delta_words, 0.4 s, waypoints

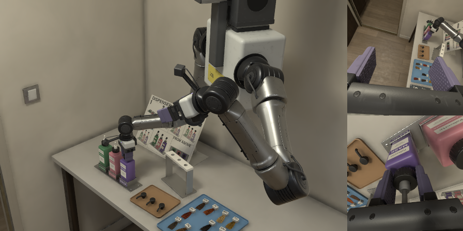R -217 1145 1750, 0 100 1, -45 -1 89, 37. L 11 534 1059, -65 51 57, 64 -3 76, 94. Base. Camera 1313, 0 46 89, 100 -1 0

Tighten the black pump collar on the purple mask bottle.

R tipaway 0 open 15 L right 0 B500500500
